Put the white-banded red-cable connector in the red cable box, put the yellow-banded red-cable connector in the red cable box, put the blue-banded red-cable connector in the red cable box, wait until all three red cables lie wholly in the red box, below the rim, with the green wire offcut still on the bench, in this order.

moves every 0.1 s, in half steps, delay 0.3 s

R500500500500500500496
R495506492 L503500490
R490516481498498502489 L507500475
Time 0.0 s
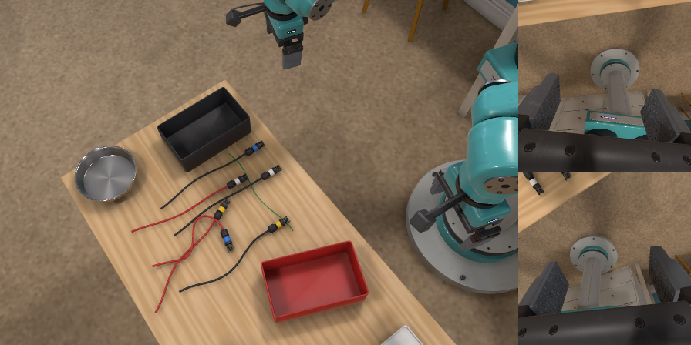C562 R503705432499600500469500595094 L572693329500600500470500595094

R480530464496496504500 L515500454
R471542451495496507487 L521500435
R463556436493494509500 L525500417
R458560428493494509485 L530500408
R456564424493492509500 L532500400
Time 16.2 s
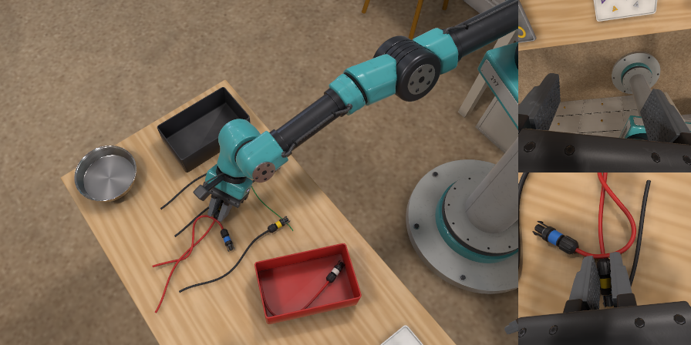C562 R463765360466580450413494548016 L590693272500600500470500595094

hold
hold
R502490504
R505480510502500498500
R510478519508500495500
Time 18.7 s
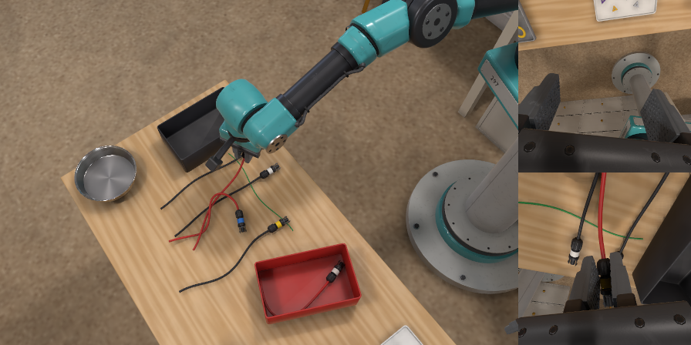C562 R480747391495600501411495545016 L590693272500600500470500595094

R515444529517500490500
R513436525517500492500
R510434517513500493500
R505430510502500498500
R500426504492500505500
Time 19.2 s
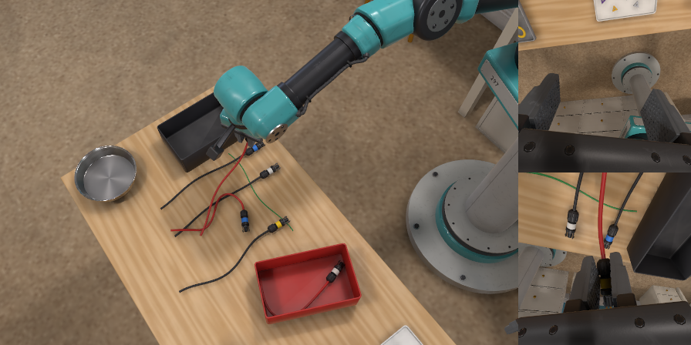C562 R483736397501599512411496545016 L590693272500600500470500595094

R498422498487500507500
R497424492487500507500
R495422492487500507500
R495428492487500507500
R497442494488500505500
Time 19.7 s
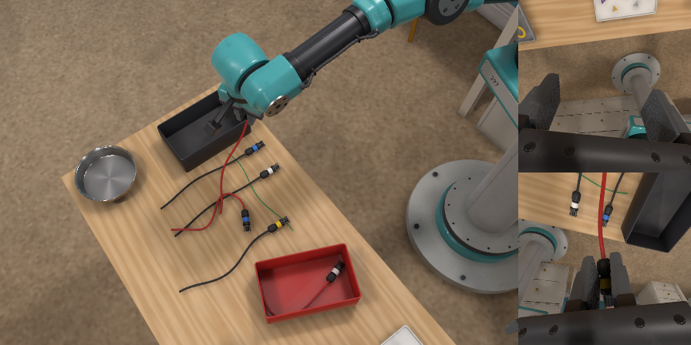C562 R483716398499600509411495545016 L590693272500600500470500595094

R497458494492500503500
R498480498
hold
hold
hold
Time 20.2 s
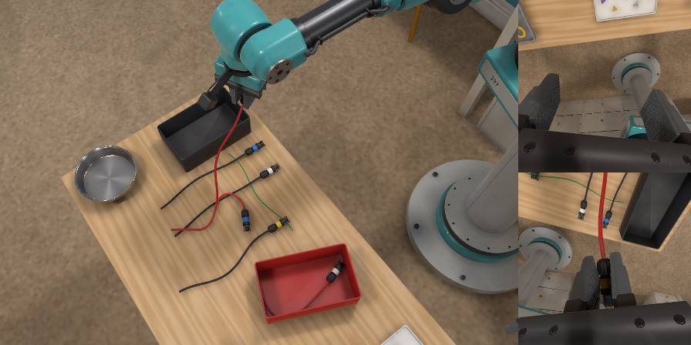C562 R483701397495600499411495545016 L590693272500600500470500595094

hold
hold
hold
hold
hold
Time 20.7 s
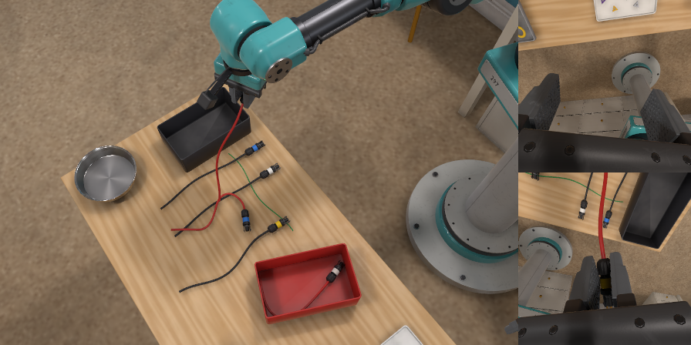C562 R483700397495600499411495546016 L590693272500600500470500595094

R511498489498502502500
R524496475496508504500
R542492457495514507500
R554492444493516507500
R567488434491520509500
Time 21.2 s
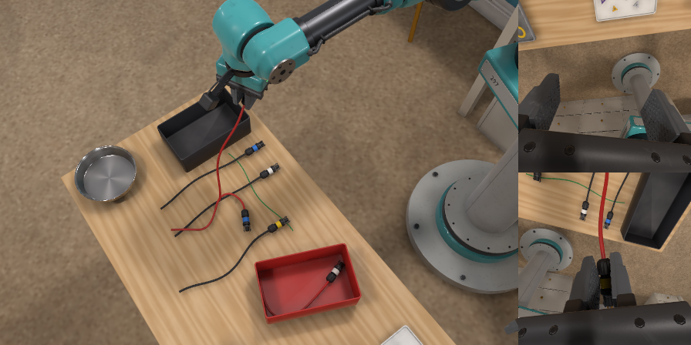C562 R484700395493600499412495547016 L590693272500600500470500595094

R571492430491522509500
R575494426491524509500
R573496426491524509500
R573498426489522509500
R575502426489522509500
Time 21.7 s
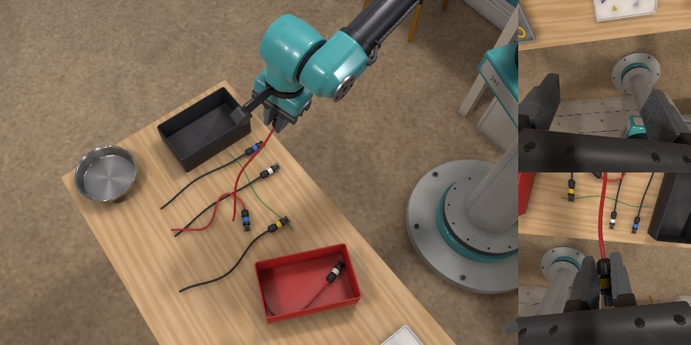C562 R501698379485599494422492562016 L590693272500600500470500595094

R573504428491522509500
R573506428491524509500
R573508428489524509500
R573512428489522511500
R573514428491522511500
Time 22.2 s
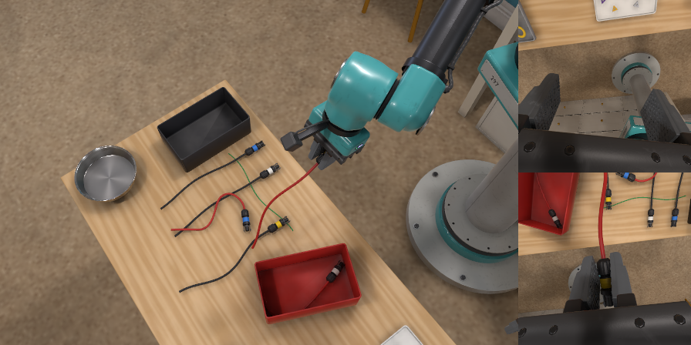C562 R521699358474596489438492578016 L590693272500600500470500595094

R571516430491522509500
R565516435491522509500
R556516444491518507500
R542512459492512505500
R526508475496508502500
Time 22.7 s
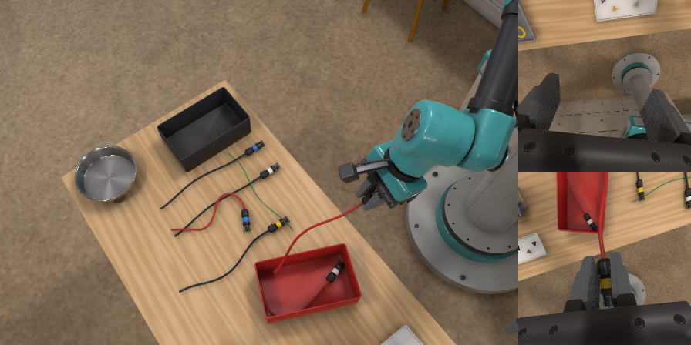C562 R540702339463592487457495590016 L590693272500600500470500595094

R513504487498506502500
hold
R500500500500500500500
hold
hold
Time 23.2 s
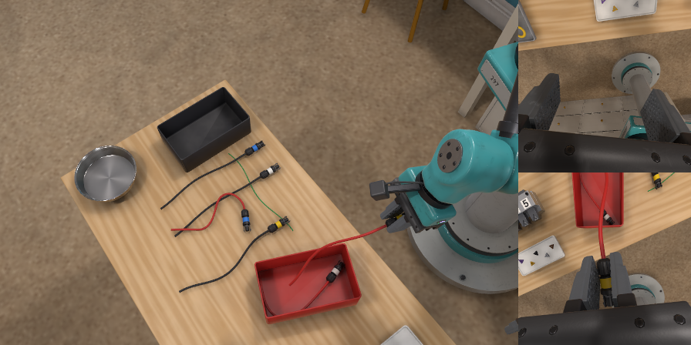C562 R549705331458590487467498594016 L590693272500600500470500595094

R493510495500498498500
R484524486500496496500
R471536475501496492500
R462542464501496490500
R455544457501494490500
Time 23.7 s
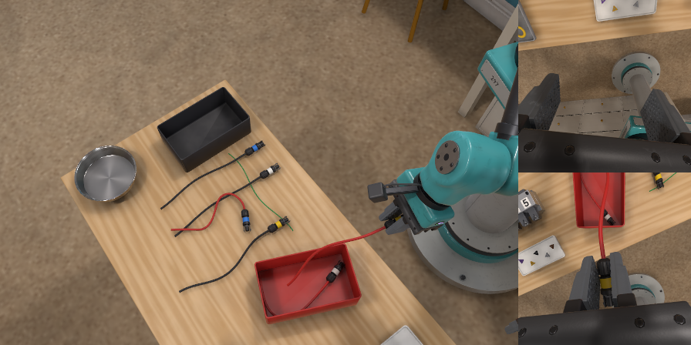C562 R548706330459590487465498594016 L590693272500600500470500595094

R453540455501494490500
R454546465501498490500
R461556476501502490500
R471562489501506490500
R476568499501510488500
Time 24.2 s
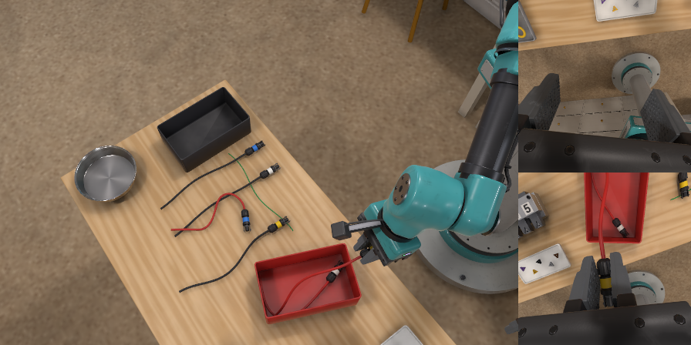C562 R536717320469594486461501592016 L590693272500600500470500595094

R478570502501512488500
R480572502503510488500
R482566502501506492500
R486558499502502496500
R487554495500498498500
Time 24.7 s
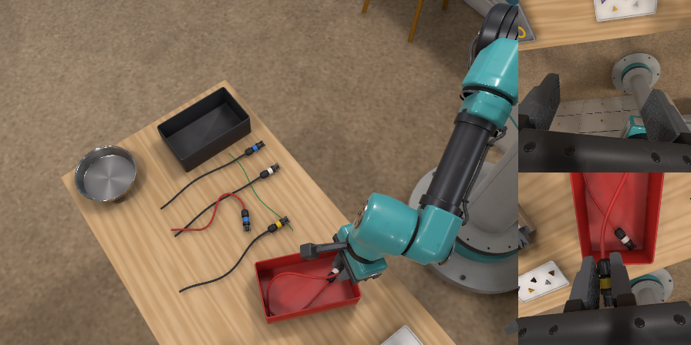C562 R529735318479597489469503595016 L590693272500600500470500595094

R487554495500494498500
R487552495500492500500
R489550493500492502500
R491542495
R494532497498496500500
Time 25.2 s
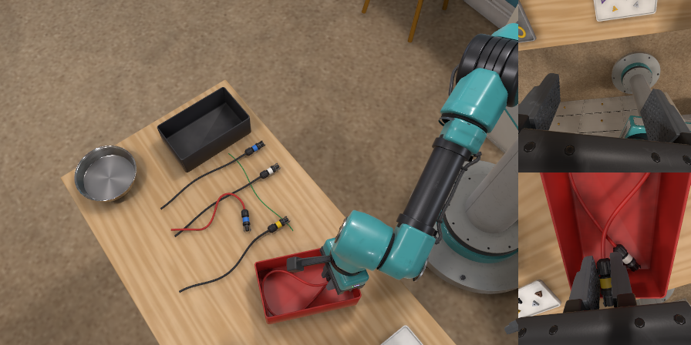C562 R525751317483598490468504595016 L590693272500600500470500595094

R496518498
hold
hold
hold
hold
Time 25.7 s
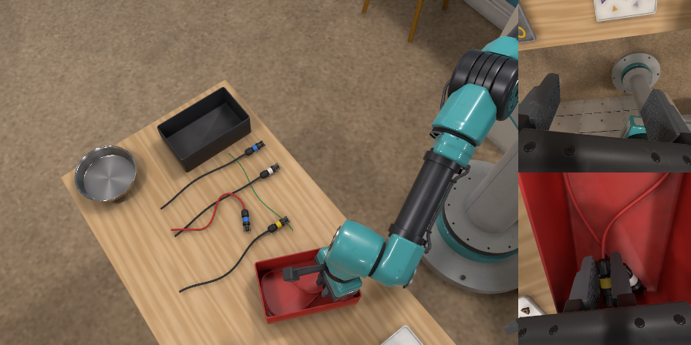C562 R523760316483598489464504593016 L590693272500600500470500595094

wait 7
R500500500502500500514
hold
hold
hold
hold
hold
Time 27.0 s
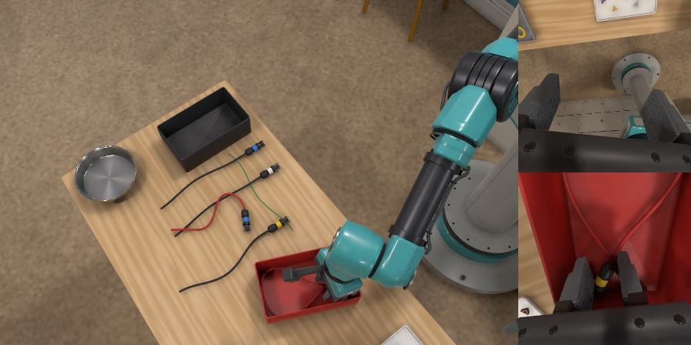C562 R523760316483598490464503593030 L590693272500600500470500595094

R500484500
R500464500498498500500
R500440498498494502500
R496426500498488502504
R487418511496478504500
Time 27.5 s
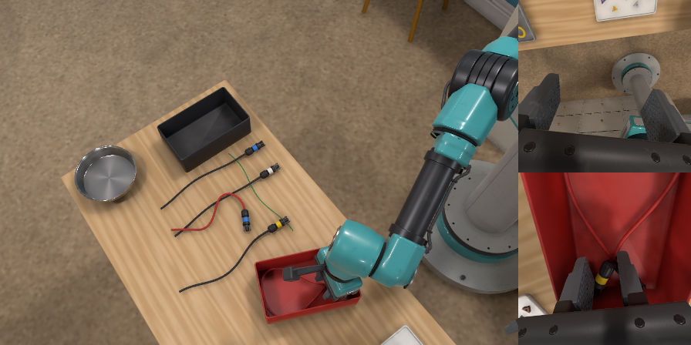C562 R523757316483598490464504593030 L590693272500600500470500595094

R473430527495470509506
R457460547493466509500
R442492562493464509500
R437506569495464509500
R435506569495466509505
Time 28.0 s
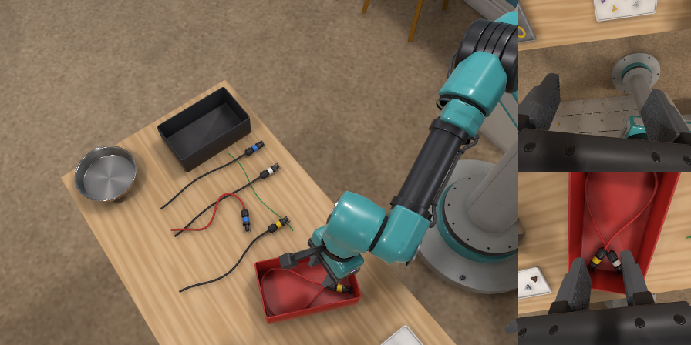C562 R519739320480596482446504584036 L590693272500600500470500595094

R437506569493466509500
R437504569493466509500
R437504569493466509500
R437508569495464509504
R437512567495466511500
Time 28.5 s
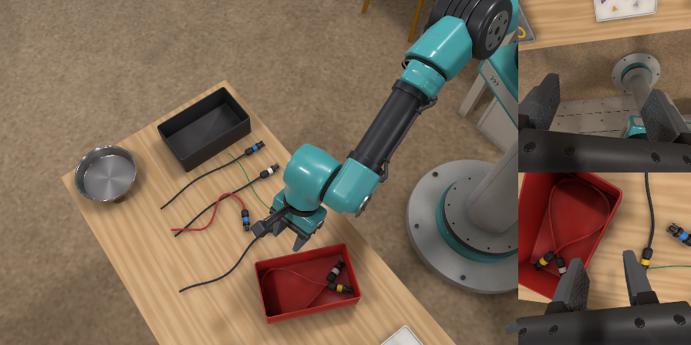C562 R502740339480593470422503562041 L590693272500600500470500595094

R442522562493466511500
R453538553493468509500
R464548540495472507500
R476542525496480504500
R487530513498488504500
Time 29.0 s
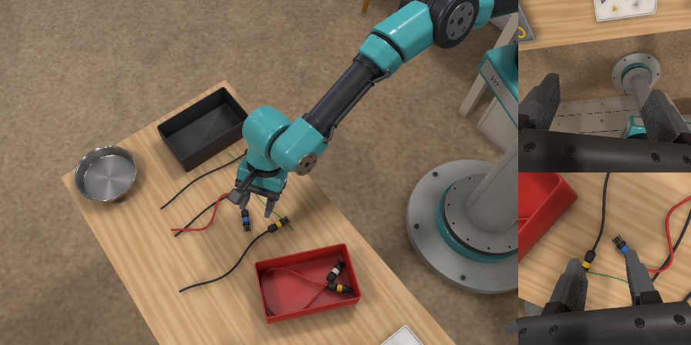C562 R485744357484590459406498533045 L590693272500600500470500595094

R496514504500494502500
R498506502500498500500
hold
hold
R497510494
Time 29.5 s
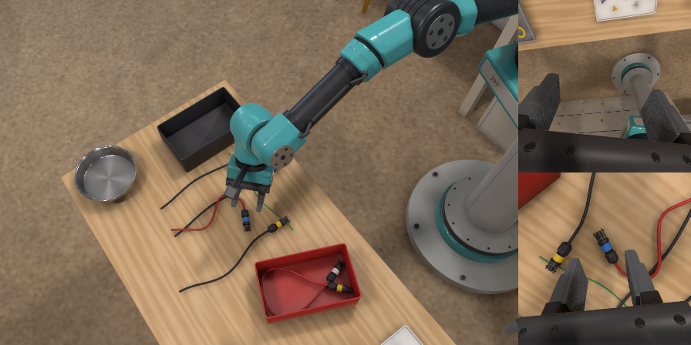C562 R481752361487588455402495520045 L590693272500600500470500595094

R497522486
R494534481
R492538479500498502500
R492542479
R494536481
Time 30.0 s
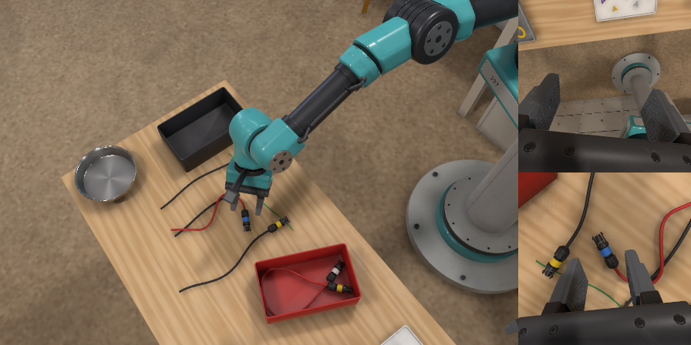C562 R480755360487588455402495520045 L590693272500600500470500595094

R494530485
R495522488
R497514492
hold
hold
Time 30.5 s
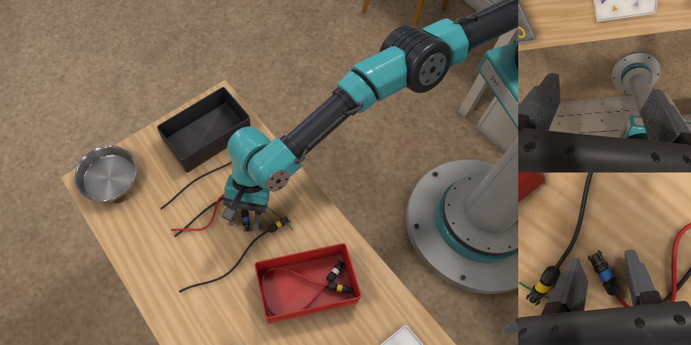C562 R478765355487588455402495519045 L590693272500600500470500595094

R500502498498502500460
R500502498498502500460
R500502500500500500460
R500502500500500502463
hold
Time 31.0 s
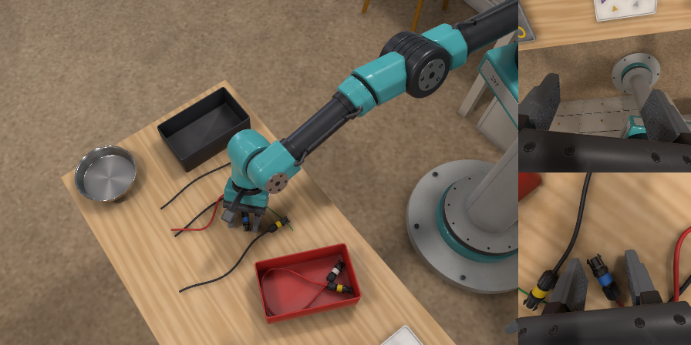C562 R478765354486588455402495520041 L590693272500600500470500595094

R500502500500500500500
hold
hold
hold
hold
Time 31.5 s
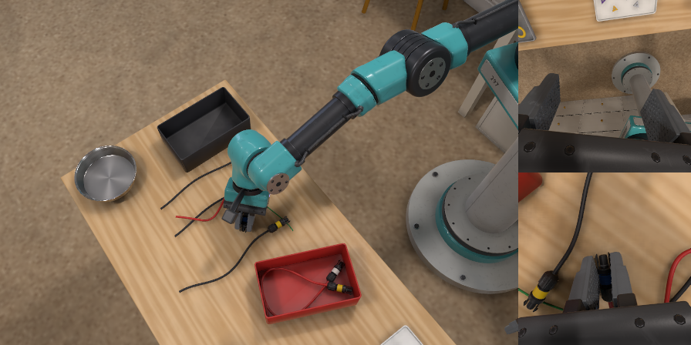C562 R478766354486588455402495520016 L590693272500600500470500595094

R502486502500496500500
R506464503500492500500
R511436505500488500500
R513418507500484500500
R517402508500478500500
R519394506500476500500
